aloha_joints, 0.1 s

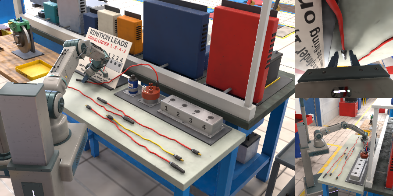R joints 4 69 -12 55 56 62 70, 774 20 22, 19 57 -80, -95 32 0, 34. Torso joints 533. Base. Camera -1117 -478 983, 87 5 -49, 6 -100 1
[0.068, 1.210, -0.205, 0.967, 0.983, 1.082, 1.227, 0.31, 0.533, 0.000, 0.000, 0.000]

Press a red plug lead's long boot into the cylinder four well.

[0.064, 1.225, -0.201, 0.955, 0.985, 1.073, 1.229, 0.31, 0.533, 0.000, 0.000, 0.000]
